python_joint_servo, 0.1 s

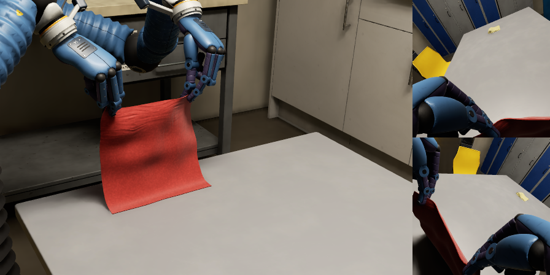R joints 69 40 -49 133 44 -108 92, 615 -110 182, 9 28 -96, 94 -34 -1, 0, tips 16 31 144, 15 42 143, 6 38 70, -9 36 57. L joints 68 28 -45 110 56 -87 48, 731 15 181, -11 -27 -96, -94 33 1, 0, tips 16 -30 144, 15 -44 143, 6 -38 71, -9 -35 58. Torso joints 235. Camera 1002 -994 560, -21 89 -41, 97 24 3
right.servo_j([1.197, 0.695, -0.864, 2.330, 0.765, -1.888, 1.608])
right.gripper.move(0.000)
right.move_thumb(0.016, 0.031, 0.144)
right.move_index(0.015, 0.042, 0.143)
right.move_middle(0.006, 0.038, 0.070)
right.move_ring(-0.009, 0.036, 0.057)
left.servo_j([1.195, 0.495, -0.791, 1.925, 0.973, -1.527, 0.830])
left.gripper.move(0.000)
left.move_thumb(0.016, -0.030, 0.144)
left.move_index(0.015, -0.044, 0.143)
left.move_middle(0.006, -0.038, 0.071)
left.move_ring(-0.009, -0.035, 0.058)
torso.move(0.235)

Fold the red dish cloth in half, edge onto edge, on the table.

right.servo_j([1.312, 0.707, -0.929, 2.337, 0.844, -1.880, 1.676])
right.move_thumb(0.017, 0.063, 0.139)
right.move_index(0.021, 0.014, 0.124)
right.move_middle(0.007, 0.038, 0.067)
right.move_ring(-0.009, 0.036, 0.058)
left.servo_j([1.223, 0.505, -0.769, 1.941, 1.002, -1.554, 0.836])
left.move_thumb(0.017, -0.062, 0.139)
left.move_index(0.022, -0.013, 0.125)
left.move_middle(0.007, -0.038, 0.068)
